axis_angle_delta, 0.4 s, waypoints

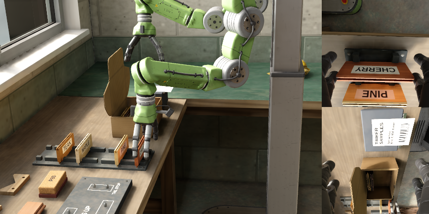R 447 -145 216, 0 25 -97, -100 0 0, 126, tips 18 -74 147, 18 74 147, -18 74 147, -18 -74 147. L 335 362 59, 6 -1 -100, 0 100 -1, 126, tips 18 71 146, 18 -71 146, -18 -72 146, -18 72 146. Base. Camera -35 1810 745, 20 -92 -35, -98 -19 -5

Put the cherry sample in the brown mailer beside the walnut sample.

right position: 0.0 0.0 0.0; rotation: 0.28 -0.09 -0.96 0.7; ring: 0.0 0.0 0.0
left position: -0.1 0.0 -0.5; rotation: 0.66 -0.75 -0.10 0.1; gripper: 11.5; thumb: 0.0 0.0 0.0; index: 0.0 1.5 0.4; middle: 0.0 1.7 0.5; ring: 0.0 -1.7 0.5
base: 0.0 -0.1 0.0
